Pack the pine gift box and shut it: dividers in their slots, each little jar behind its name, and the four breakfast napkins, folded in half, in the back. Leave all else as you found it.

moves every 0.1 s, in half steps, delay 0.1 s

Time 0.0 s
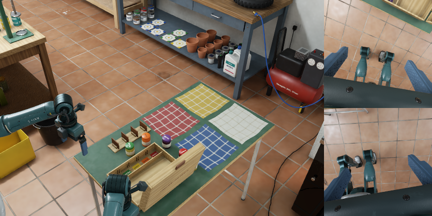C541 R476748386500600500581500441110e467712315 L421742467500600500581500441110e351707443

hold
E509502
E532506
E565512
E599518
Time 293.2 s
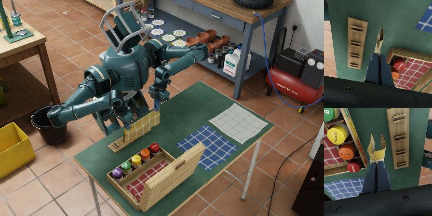C541 R461788541515598513430501571002e384761532 L495789575485598486570500428002e557737639

B500462501
B500463501
B500464500
B500466500
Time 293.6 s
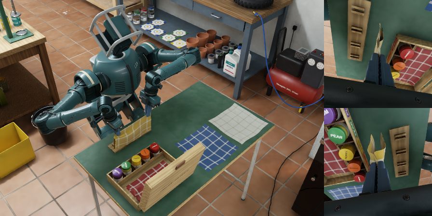C541 R450788530515598513429501571002e373761521 L484789564485598486570500429002e546737629

B500470501
B500474501
R500500500 B500478501
B500483500
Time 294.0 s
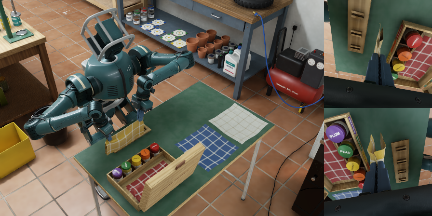C541 R441788522515598514429501571002e363761512 L475789556485598486570500429002e536737620

B500488500
hold
hold
hold
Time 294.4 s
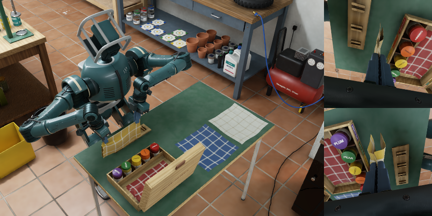C541 R438788519515598514429501571002e359761509 L472789553485598486570500429002e532737616

hold
hold
R500500500 L500500500
hold
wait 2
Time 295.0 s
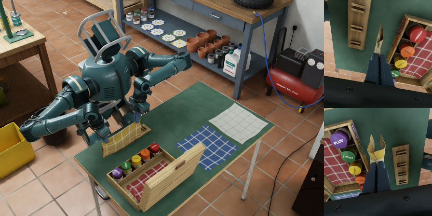C541 R439788519515598513429501571002e360761509 L472789553485598485570500429002e532737616

hold
R503502497 L503502497
R507504493 L507504493
R512510484 L514510486
R518514478499500499500 L519514480499500499500
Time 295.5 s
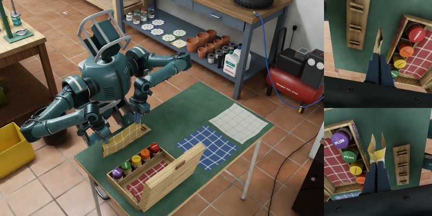C541 R439788518515598513429501571002e360761508 L473789552485598485570500429002e532737616

R526520473 L526520473
R532524467497502497500 L532522467499500499500
R535526464 L534524461499500499500
R533526462497502497500 L534526461497500497500
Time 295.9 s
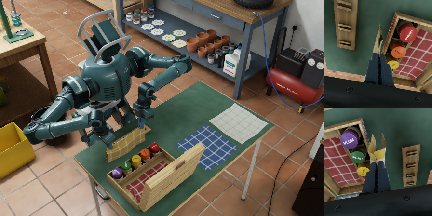C541 R445792512516598513430502571002e364762507 L479793546486598485570499429002e533741615

R533528462497500497500 L536526462
R535528464496500496500 L536528462497500497500
R535530464496502496500 L536528462496500496500
R533532462496502496500 L535532464496498496500
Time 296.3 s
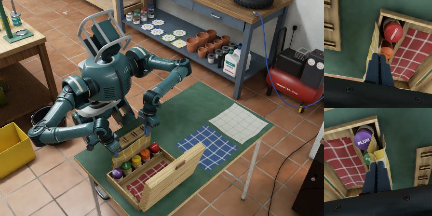C541 R453798505518598511430505571002e369764505 L486799538487598483570496429002e532745612

R532532464496500496500 L533532465496498496500
R533532465496500496500 L533534465496498496500
R533534465494502494500 L535534464496498496500
R532534464493502496500 L535532464496498496500
